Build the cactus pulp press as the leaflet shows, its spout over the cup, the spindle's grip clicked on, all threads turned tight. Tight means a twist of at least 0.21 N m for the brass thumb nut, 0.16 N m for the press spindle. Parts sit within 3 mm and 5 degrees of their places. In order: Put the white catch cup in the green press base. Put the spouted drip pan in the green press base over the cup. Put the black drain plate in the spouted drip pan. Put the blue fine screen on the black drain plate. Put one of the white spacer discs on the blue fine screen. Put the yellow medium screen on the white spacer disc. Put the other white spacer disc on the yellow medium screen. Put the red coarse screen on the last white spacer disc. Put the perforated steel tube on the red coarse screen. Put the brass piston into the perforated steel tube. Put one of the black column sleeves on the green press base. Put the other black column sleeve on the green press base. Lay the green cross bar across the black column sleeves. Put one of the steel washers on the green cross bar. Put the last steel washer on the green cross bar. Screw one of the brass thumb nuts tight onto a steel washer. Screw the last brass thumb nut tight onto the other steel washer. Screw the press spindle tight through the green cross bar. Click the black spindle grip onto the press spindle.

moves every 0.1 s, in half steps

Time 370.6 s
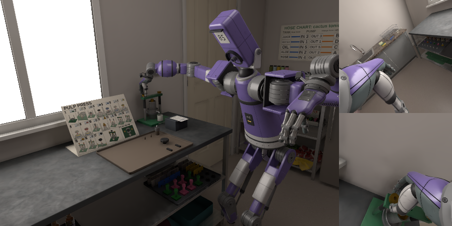C517 R448595690500600499454501589024t514527624i523565625m506566624r490541560e536550662 L591570420500600500584500555096t515512623i521394624m504394625r487393622e676553455

R499500506502612500500t501500500i500501500m501500500r500500501e392586425
R502502502500576498500t501500500i500503500m501502500r500500502
R500500498502494498500t501501500i500504501m500504501
R502502500502424498500t501500500i500504500
R504496500500392500500i500502500
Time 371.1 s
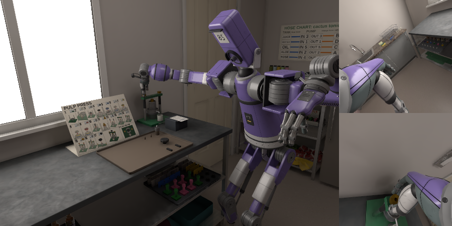C517 R448595690500600501479499598030t515523624i523568625m506568625r490541561e529557658 L591571420500600500584500555096t515512623i521394624m504394625r487393622e676553455

R504496498498386498500m500501500e591416545
R502498498498394500500t499502499
R500500500498398500500t500503500i500500501m500498500r500500505
R500500502498404502500t500505500i500497501m500496500
R500498502498408502500t500501500
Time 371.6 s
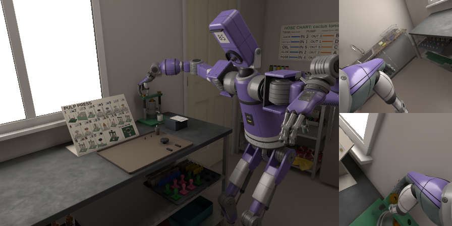C517 R448595690501600500408501539028t515525624i523569626m506567625r490540565e544545665 L591571420500600500584500555096t515512623i521394624m504394625r487393622e676553455

R500498502500438502500t500502500i500499500m500499500
R498500498500502502500t501508498i500496498m500497498r500500498
R500500498498562500500t502516496i499493498m500494497r500500497e510482501
R500498498498588500500t502519495i499492498m500492497
R498498498500592502500t503518495i499491498m499491497r500500497
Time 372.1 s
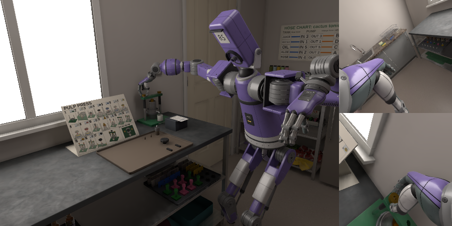C517 R449595690501600500409501541023t514528624i524567625m506565624r490541564e544545665 L591571420500600500584500555096t515512623i521394624m504394625r487393622e676553455

R498498498502600502500t504518495i499490497r500500497
R496498500500606500500
R496498502500610502500t503511497i499494498m500495498r500500499
R498500502500606502500t501502499i499500500m501500500r500500501e399596438
R498500502500592500500t501500500i500502501m501502500r500500502
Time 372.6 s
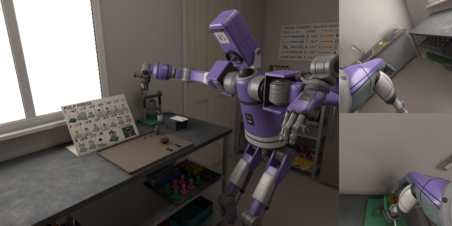C517 R449595690499600499488501599023t512525624i523564624m506563624r490541561e527559657 L591570420500600500584500555096t515512623i521394624m504394625r487393622e676553455

R498500498502524498500t502501500i500504501m500503501
R498502498504448500500t502501500i501504500m500503500
R502498502504402500500t501499500i500504500m500502500e602418576
R504496498500388498500i500502500
R506502499496392498500t500501499i500501500
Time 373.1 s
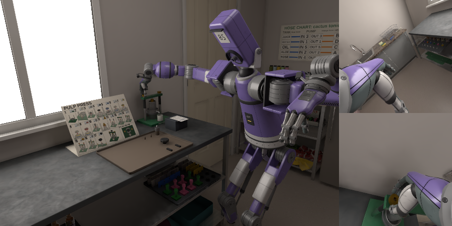C517 R448595690501600501450499587031t513523624i523570625m506568625r490541563e536550662 L591570420500600500584500555096t515512623i521394624m504394625r487393622e676553455

R500500498496398500500
R498498500498404502500t502505500i500496500m500497500r500500503
R500498504498408502500
R500498504498410502500t502503501i500496500m500501500
R498498500498436502500t500502499i500498499m500499499
